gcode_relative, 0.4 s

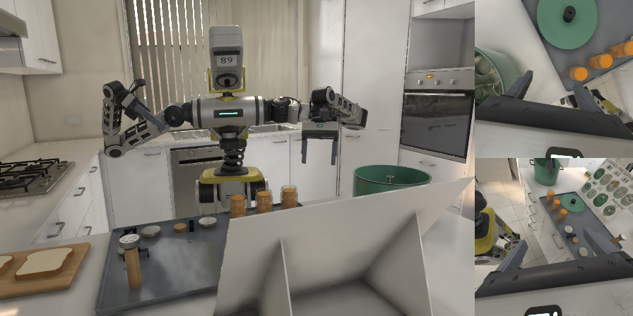R 260 -256 309, 33 76 -56, 91 -11 40, 110. L 423 277 182, 32 -15 -93, -42 -91 0, 80. Base. Camera 1376 -3 430, -97 2 -23, 4 100 -4

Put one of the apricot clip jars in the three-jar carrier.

T2 G91 G1 X-8.4 Y-73.4 Z-14.5 A2.2 B4.0 C5.8 S79.6
